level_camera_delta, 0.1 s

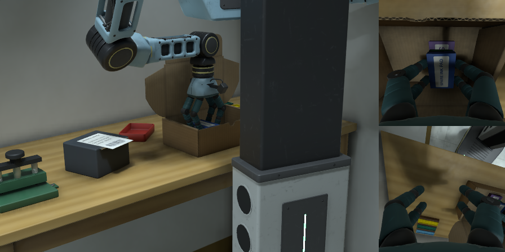R 274 315 1546, 0 100 0, -59 0 -80, 64, tips 19 -40 131, 19 40 131, -19 40 131, -19 -40 131. L 32 415 1438, 0 100 0, -78 0 -62, 45, tips 19 29 130, 19 -31 131, -19 -30 131, -19 30 130. Base. Camera 1274, -1 28 96, 100 2 0

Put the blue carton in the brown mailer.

R500500500500500500501t500500500i500500500m500501500r500499500 L500511501500500500485t500493499i500513497m500512498r500489498 B500500500
